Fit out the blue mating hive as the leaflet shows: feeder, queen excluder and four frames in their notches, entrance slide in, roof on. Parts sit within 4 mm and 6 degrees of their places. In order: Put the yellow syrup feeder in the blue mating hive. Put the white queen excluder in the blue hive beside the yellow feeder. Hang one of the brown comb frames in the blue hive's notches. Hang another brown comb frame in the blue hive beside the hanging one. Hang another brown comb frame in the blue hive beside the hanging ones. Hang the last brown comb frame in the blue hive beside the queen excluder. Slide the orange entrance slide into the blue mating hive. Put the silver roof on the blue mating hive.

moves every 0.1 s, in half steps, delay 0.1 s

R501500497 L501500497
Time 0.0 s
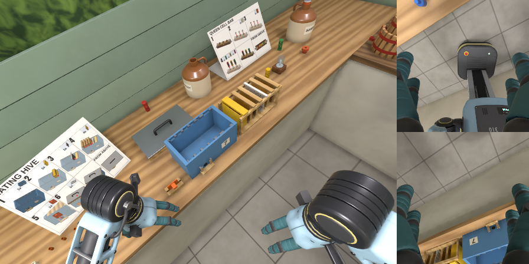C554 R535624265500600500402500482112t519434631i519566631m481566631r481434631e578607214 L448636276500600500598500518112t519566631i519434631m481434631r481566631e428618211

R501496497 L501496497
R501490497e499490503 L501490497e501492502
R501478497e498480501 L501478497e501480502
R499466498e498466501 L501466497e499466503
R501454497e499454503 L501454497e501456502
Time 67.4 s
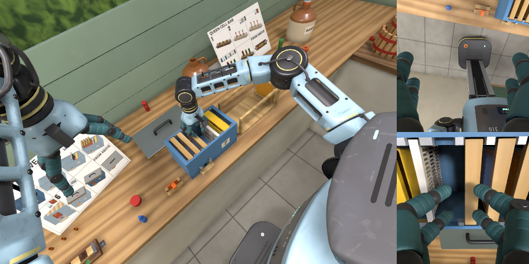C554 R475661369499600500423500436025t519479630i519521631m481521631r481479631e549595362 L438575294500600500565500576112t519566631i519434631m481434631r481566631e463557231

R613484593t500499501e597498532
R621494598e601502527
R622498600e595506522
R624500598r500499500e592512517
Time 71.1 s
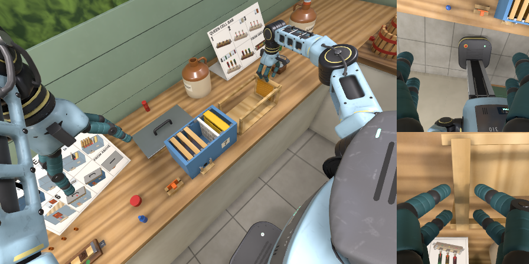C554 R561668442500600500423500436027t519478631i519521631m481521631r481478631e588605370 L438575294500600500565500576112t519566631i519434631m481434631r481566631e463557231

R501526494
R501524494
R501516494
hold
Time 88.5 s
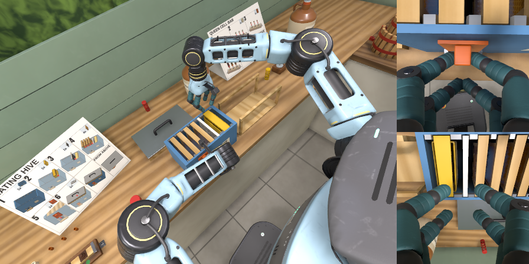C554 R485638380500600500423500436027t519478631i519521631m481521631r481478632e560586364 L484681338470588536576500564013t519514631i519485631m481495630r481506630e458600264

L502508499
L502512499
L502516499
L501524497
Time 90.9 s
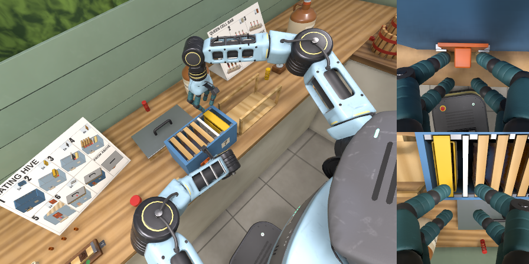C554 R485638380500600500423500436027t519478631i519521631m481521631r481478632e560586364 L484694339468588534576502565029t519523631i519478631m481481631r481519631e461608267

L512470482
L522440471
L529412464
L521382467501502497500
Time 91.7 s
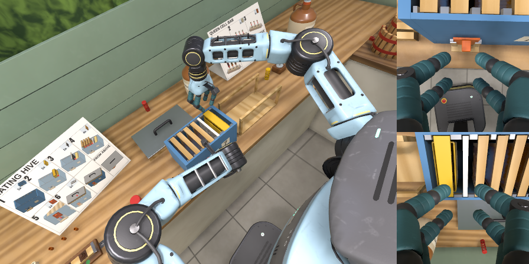C554 R485638380500600500423500436027t519478631i519521631m481521631r481478632e560586364 L487670332469588536575499566027t519522631i519478631m481479631r481521631e456594261

L421462437514458489500
L409482430517452489500
L404490426517450489500
L402494426518450488500
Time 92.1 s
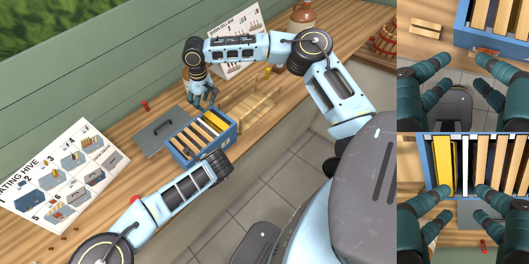C554 R485638380500600500423500436027t519478631i519521631m481521631r481478632e560586364 L475664323467587536559489580027t519522631i519478631m481479631r481521631e448590249

L402496423518450488500
L402496423518450488500e462504398
L403496425517448489500e468508399
L404494426517448489500e475508399
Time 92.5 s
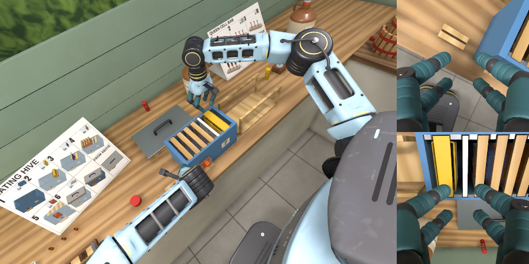C554 R485638380500600500423500436027t519478631i519521631m481521631r481478632e560586364 L459663311463586536535477591027t519522631i519478631m481479631r481521631e440590233

L408488431517448489500
L414472441517450489500
L423456455517450489500
L434436469517450489500
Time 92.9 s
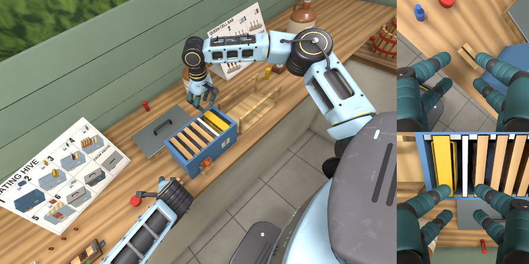C554 R485638380500600500423500436027t519478631i519521631m481521631r481478632e560586364 L445660301460585533508467594027t519522631i519478631m481479631r481521631e437592218

L440422482517450489500
L440420489517450489500
L433428496517450489500
L416448500518450491500
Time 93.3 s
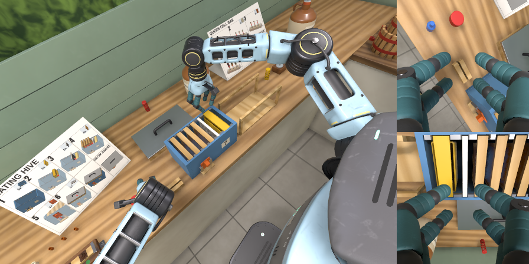C554 R485638380500600500423500436027t519478631i519521631m481521631r481478632e560586364 L435649298457585530481459589027t519522631i519478631m481479631r481521631e437591210

L397468500518450491500e499502496
L381486501520450490500e498506501
L373498499520450490500
L369506500520450490500
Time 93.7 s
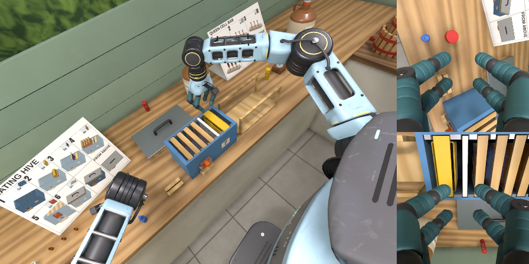C554 R485638380500600500423500436027t519478631i519521631m481521631r481478632e560586364 L419644299455585526456453576027t519522631i519478631m481479631r481521631e437591208

L367510501518450491500
L367510501518450491500
L367510501518452491500
L373510499518454491500
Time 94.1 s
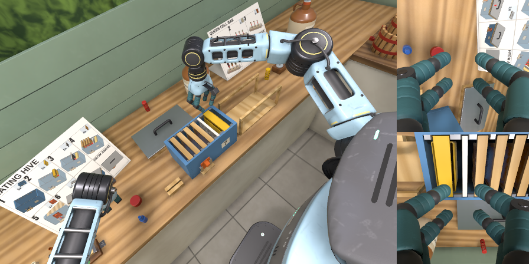C554 R485638380500600500423500436027t519478631i519521631m481521631r481478632e560586364 L398646299454586522434450557027t519522631i519478631m481479631r481521631e436593211

L380508499517456494500
L405506500516464495500
L431504500511472498500
L460502500
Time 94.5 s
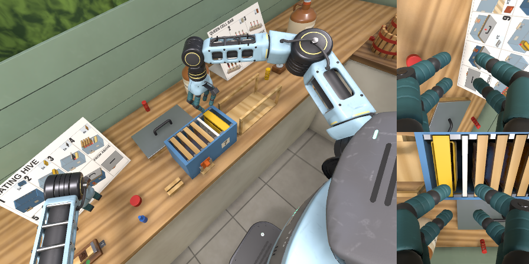C554 R484638380500600500423500436027t519478631i519521631m481521631r481478632e560586364 L380647299454587519421450536027t519522631i519478631m481479631r481521631e436596217

L481500500503492501500
hold
hold
hold
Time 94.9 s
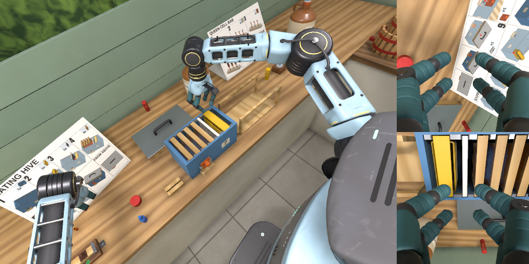C554 R485638380500600500423500436027t519478631i519521631m481521631r481478632e560586364 L376647299453587518419450531027t519522631i519478631m481479631r481521631e436597220

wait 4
L504498499
hold
hold
hold
B500500499
B501499492
B503497480
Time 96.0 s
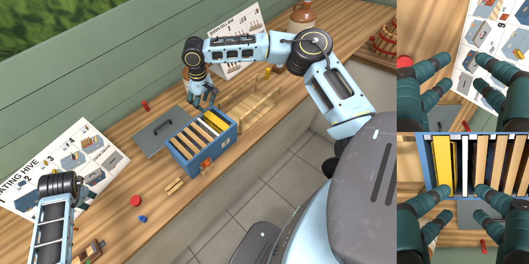C554 R485638380500600500423500436027t519478631i519521631m481521631r481478632e560586364 L376647300453587518419450531027t519522631i519478631m481479631r481521631e436597221

B506494465
B508491451
B510489439
B511488431
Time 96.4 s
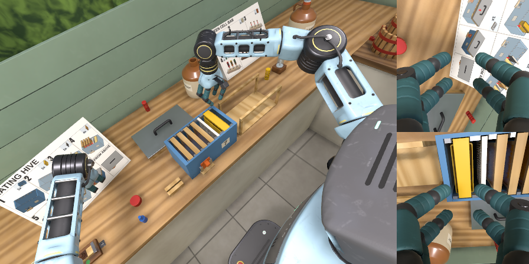C554 R497638388500600500418500443027t519478631i519521631m481521631r481478632e571586366 L381647319455587522422450538027t519522631i519478631m481479631r481521631e434597235

B511487427
B511487426
B511487427
B510488432
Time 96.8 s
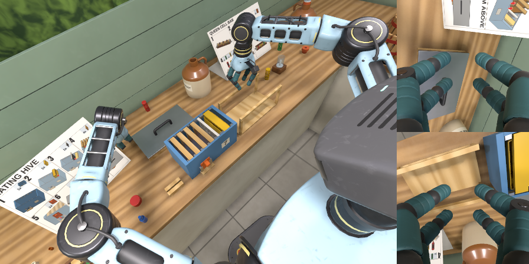C554 R528638405500600500408500461027t519478631i519521631m481521631r481478632e596586367 L401647361461587531432450554027t519522631i519478631m481479631r481521631e434597267

B509490441
B508492453
B506494467
L496500493502500499500 B503497482
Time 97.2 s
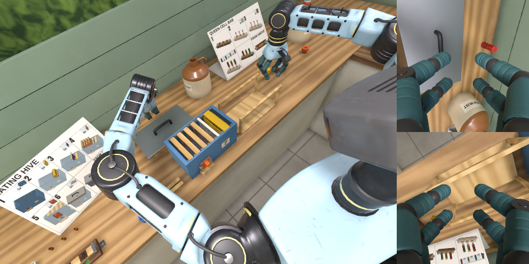C554 R557638413499600500402499478027t519478631i519521631m481521631r481478632e617586363 L424647392466587537443450565027t519522631i519478631m481479631r481521631e440597294

hold
hold
hold
L502500499
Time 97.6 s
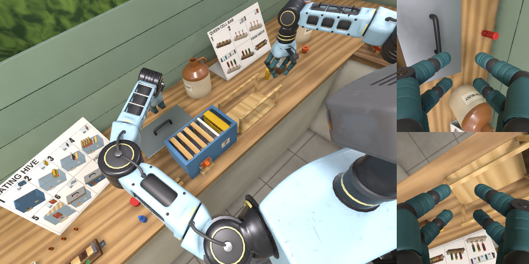C554 R562638414500600500402500481027t519478631i519521631m481521631r481478632e620586362 L428647397468586539445450566027t519522631i519478631m481479631r481521631e441597298

hold
L504498499
hold
hold
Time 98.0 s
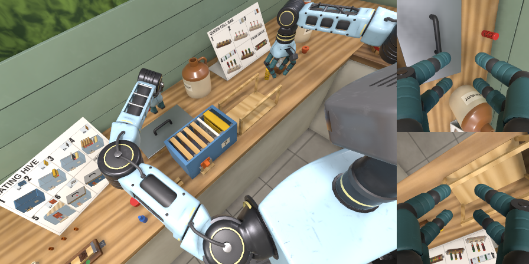C554 R562638414500600500402500481027t519478631i519521631m481521631r481478632e620586363 L428647397468587539445450566027t519522631i519478631m481479631r481521631e441597298

hold
hold
hold
L502512499
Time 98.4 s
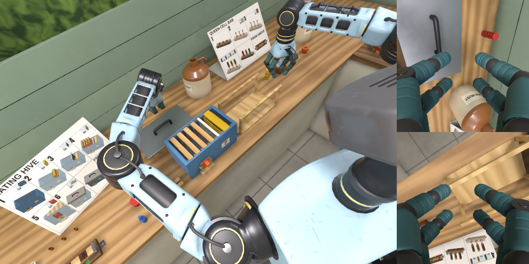C554 R562638414500600500402500481027t519478631i519521631m481521631r481478632e620586363 L428647397468587539445450566027t519522631i519478631m481479631r481521631e441597298

L502526499
L500556500
L500582500
L498608501
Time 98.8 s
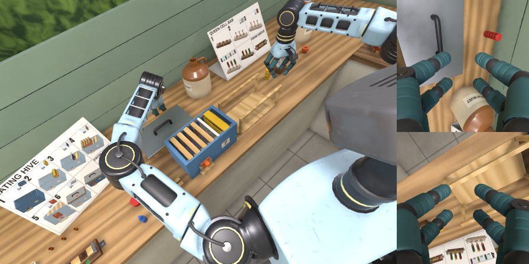C554 R562638414500600500402500481027t519478631i519521631m481521631r481478632e620586363 L428652397468587539445450566027t519522631i519478631m481479631r481521631e441599299

L499624503
L499630503
L499626503
L498608504
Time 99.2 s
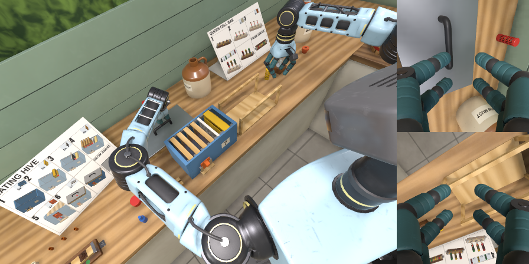C554 R562638414500600500402500481027t519478631i519521631m481521631r481478632e620586363 L427671398468587538444450567027t519522631i519478631m481479631r481521631e442606301

L496588505
L491568508
L489556512
L487548513
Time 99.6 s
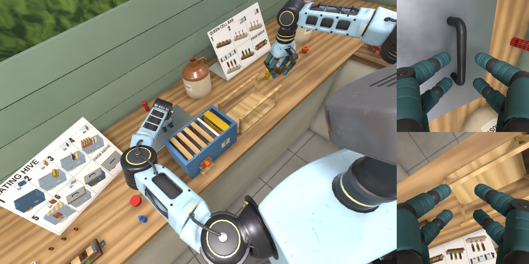C554 R562638414500600500402500481027t519478631i519521631m481521631r481478632e620586363 L426685399468587538444450567027t519522631i519478631m481479631r481521631e444613304

L487544516
L488538515
L489532512
L493522507
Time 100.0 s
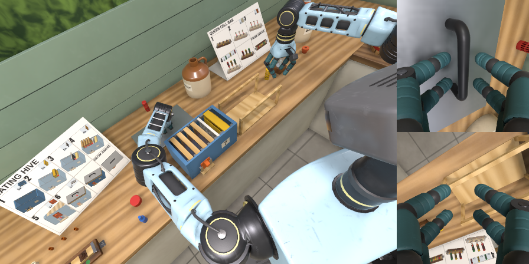C554 R562638414500600500402500481027t519478631i519521631m481521631r481478632e620586363 L424693402468587538444450567027t519522631i519478631m481479631r481521631e448619308

hold
hold
hold
hold
hold
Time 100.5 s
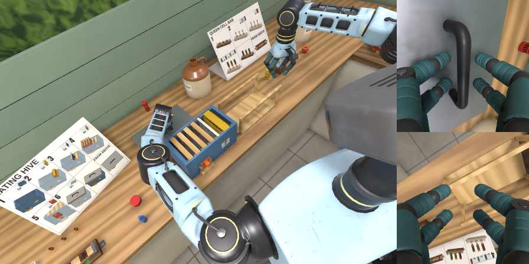C554 R562638414500600500402500481027t519478631i519521631m481521631r481478632e620586363 L423695403468587539445450566027t519522631i519478631m481479631r481521631e451621310

Lt500496500i500506499m500505500r500495500
hold
Lt500496500i500506500
Lt500496500i500505500m500505500r500495500
Lt500496500i500504500m500505500r500495500
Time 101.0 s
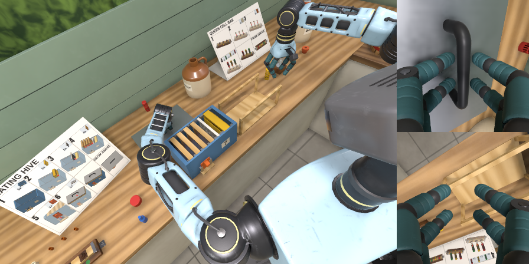C554 R562638414500600500402500481027t519478631i519521631m481521631r481478632e620586363 L423695403468587539445450566018t519518631i519484631m481483631r481517631e451621310

Lt500496500i500505500
Lt500496500i500505500m500505500r500495500
Lt500496500m500505500r500495500
Lt500496500i500505500
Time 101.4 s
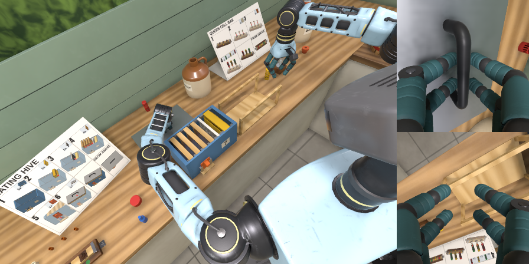C554 R562638414500600500402500481027t519478631i519521631m481521631r481478632e620586363 L423695403468587539445450566008t519513631i519489631m481488631r481512631e451621310

Lt500496500i500505500m500505500r500495500
Lt500496500i500505500m500505500r500495500
Lt500496500i500504500m500505500r500495500
L501490497t500496500i500501500
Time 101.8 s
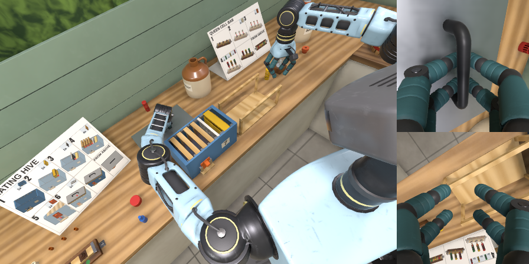C554 R562638414500600500402500481027t519478631i519521631m481521631r481478632e620586363 L423695403468587539445450566000t519508631i519493631m481493631r481507631e451621310

L501476497t500496498i500507496m500507496r500493496
L502448496t500488493i500521488m500520488r500480488
L502412496t500481488i500532478m500532478r500469479
L504382495t500480488i500534476m500533476r500468477
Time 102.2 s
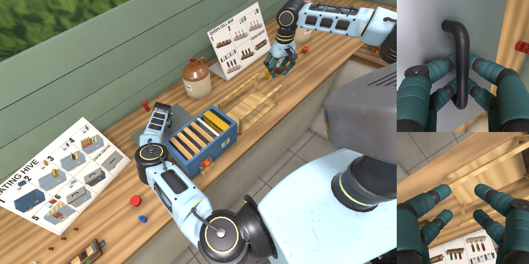C554 R562638414500600500402500481027t519478631i519521631m481521631r481478632e620586363 L423691404468587539445450566000t519505630i519494631m481494631r481505630e450620309

Re496502501 L504356495t500481488e483432489
L506346494e486428490
L509340492t500482489e490428488
L527350483e489430483
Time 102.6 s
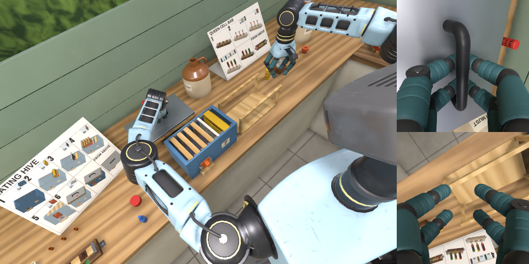C554 R562638414500600500402500481027t519478631i519521631m481521631r481478632e620586362 L423671403468586539445450566000t519504629i519495630m481494631r481503630e446610306

L550364467
L580392450
L605426434
L622458423
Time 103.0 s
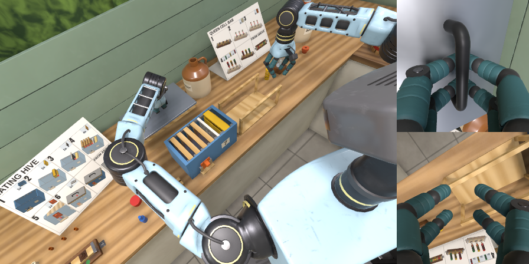C554 R562638414500600500402500481027t519478631i519521631m481521631r481478632e620585363 L431652399468586539445449566000t519504629i519495630m481494631r481503630e443599301

L630480420
L633492418
L636496419
L634498420
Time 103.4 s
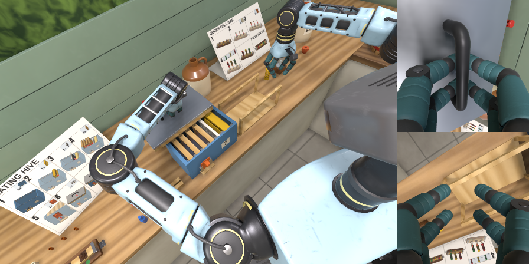C554 R562638414500600500402500481027t519478631i519521631m481521631r481478632e620585363 L450648387468586539445449566000t519504629i519495630m481494631r481503630e439595295

L631498422e510482508
L615502430e513484513
L592512443e513492516
L562522460e511500517
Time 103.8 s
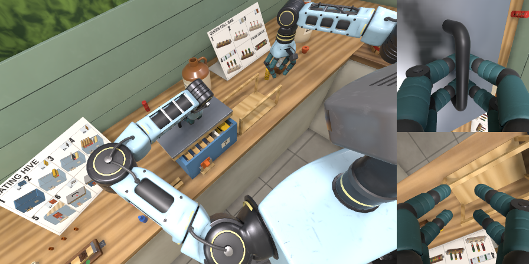C554 R562638414500600500402500481027t519478631i519521631m481521631r481478632e620585363 L469649376468586539445449566000t519504629i519495630m481494631r481503630e440593294

L539530475e507506515
L519528485e505508511
Le502508506
hold
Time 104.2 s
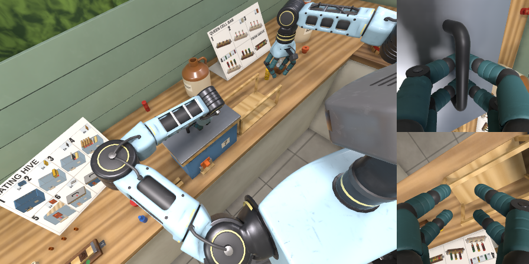C554 R562638414500600500402500481027t519478631i519521631m481521631r481478632e620585363 L475654372468586539445450566000t519504629i519495630m481494631r481503630e441593296

hold
hold
L502496496
hold
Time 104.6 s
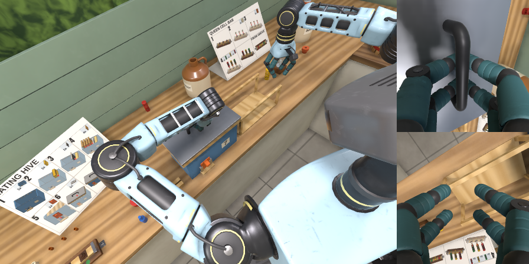C554 R562638414500600500402500481027t519478631i519521631m481521631r481478632e620585363 L476654372468587539445450566000t519504629i519495630m481494631r481503630e441593296

L503500498499500498500
L503504498496498498500
L504510499
L503514501494496499500
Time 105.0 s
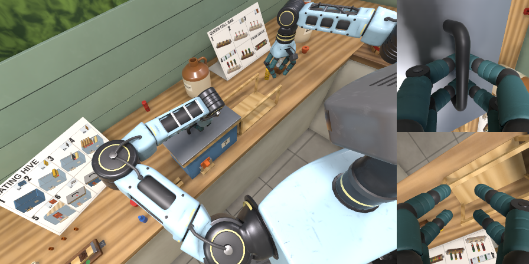C554 R562638414500600500402500481027t519478631i519521631m481521631r481478632e620585363 L476655372469587538444451567000t519504629i519495630m481494631r481503630e441594297

L502518499496498498500
L502520499
L502522496
L502522496
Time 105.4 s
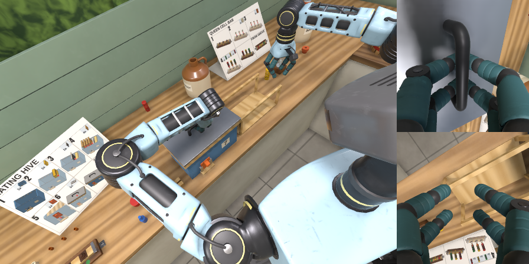C554 R562638414500600500402500481027t519478631i519521631m481521631r481478632e620585363 L476659372469588535443453567000t519504629i519495630m481494631r481503630e441595298

L502520496
L502520496
L502516496
hold
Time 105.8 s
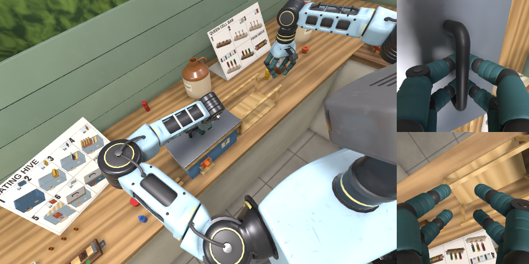C554 R562638414500600500402500481027t519478631i519521631m481521631r481478632e620585363 L476662372469588535443453567000t519504629i519495630m481494631r481503630e441597299

hold
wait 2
L501498497t500493497i500516491m500517491r500486492
Lt500504502i500497501m500498501r500504501
L501496497t500516502i500485500m500486500r500516501
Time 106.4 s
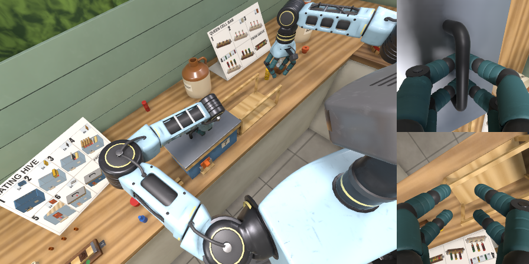C554 R562638414500600500402500481027t519478631i519521631m481521631r481478632e620585363 L476663372469588536443453567000t519505629i519495631m481494631r481504630e441597299

L502496496t500526501i500474500m500475500r500527501
L502496496t500524501i500475500m500476500r500525501
L502494496r500518500
L506486491m500490500
